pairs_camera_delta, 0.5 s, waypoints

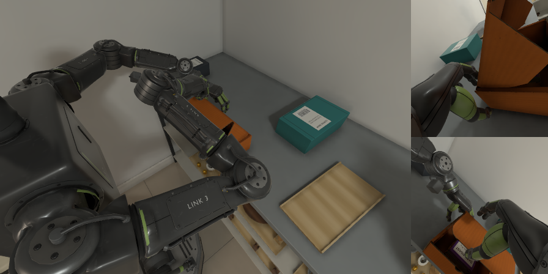R -31 -120 635, 24 42 87, 54 -80 24, 77, tips 15 1 125, 24 93 125, 7 93 125, -10 40 63, -22 39 57. L 48 -114 826, 25 81 54, -87 -6 50, 55, tips 15 -11 124, 27 -79 125, 6 -83 126, -10 -40 66, -22 -39 60. Base. Camera 1428, -7 -65 -75

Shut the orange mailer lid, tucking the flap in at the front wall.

R: position x=+31 y=-20 z=-4 rotation rx=-12.4 ry=-2.9 rz=+12.0 grip=+1 thumb thumb_x=+0 thumb_y=-1 thumb_z=+0 index index_x=+0 index_y=-1 index_z=+0 middle middle_x=+0 middle_y=+0 middle_z=+0 ring ring_x=+0 ring_y=+0 ring_z=+3 little little_x=+0 little_y=+0 little_z=+2 | L: position x=+0 y=+1 z=-1 rotation rx=-0.1 ry=-0.1 rz=+0.2 grip=+2 thumb thumb_x=+0 thumb_y=+0 thumb_z=+0 index index_x=-3 index_y=-4 index_z=+0 middle middle_x=+0 middle_y=+1 middle_z=+0 ring ring_x=+0 ring_y=+0 ring_z=+0 little little_x=+0 little_y=+0 little_z=-1 | base forward=+0 left=+0 turn_left=+0.0
